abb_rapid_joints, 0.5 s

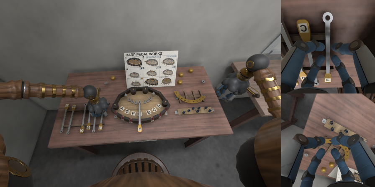R joints 96 52 -85 111 55 -107 -64, 493 -574 222, 0 0 -100, 31 95 0, 28, tips 0 -24 179, 24 0 179, 0 24 179, -24 0 179. L joints 51 78 -132 109 -120 56 24, 519 251 34, 1 0 -100, 67 -74 0, 32, tips 0 25 179, 26 0 179, 0 -26 179, -25 0 178. Torso joints 525. Base. Head -4 58. Camera 104 -7 935, 52 -4 -85, -8 -100 0
T_ROB_R: MoveAbsJ [95.6,51.9,-84.9,111.3,54.6,-106.6,-63.8], vmax, fine, tool0;
T_ROB_R: g_MoveTo 28.5;
T_ROB_R: Set_thumb [0.0,-24.0,178.7];
T_ROB_R: Set_index [24.0,-0.2,178.5];
T_ROB_R: Set_middle [0.0,24.0,178.5];
T_ROB_R: Set_ring [-24.0,-0.2,178.5];
T_ROB_L: MoveAbsJ [50.7,78.4,-132.4,109.2,-120.0,55.9,24.4], vmax, fine, tool0;
T_ROB_L: g_MoveTo 31.6;
T_ROB_L: Set_thumb [0.0,25.5,178.8];
T_ROB_L: Set_index [25.7,0.2,178.9];
T_ROB_L: Set_middle [0.2,-25.7,178.6];
T_ROB_L: Set_ring [-25.1,0.5,178.2];
Set_torso [525.1];
Set_base [0.0,0.0,0.0];
Set_head [-4.4,58.1];

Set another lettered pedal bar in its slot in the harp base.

T_ROB_R: g_MoveTo 29.0;
T_ROB_R: Set_thumb [0.0,-23.9,178.7];
T_ROB_R: Set_index [24.4,-0.4,178.9];
T_ROB_R: Set_middle [0.0,24.6,179.0];
T_ROB_R: Set_ring [-24.4,-0.4,178.9];
T_ROB_L: MoveAbsJ [50.6,77.7,-132.8,108.4,-120.6,55.5,24.3], vmax, fine, tool0;
T_ROB_L: g_MoveTo 26.3;
T_ROB_L: Set_thumb [0.0,21.5,178.8];
T_ROB_L: Set_index [21.7,0.2,178.9];
T_ROB_L: Set_middle [0.2,-22.7,178.6];
T_ROB_L: Set_ring [-22.6,0.5,179.2];
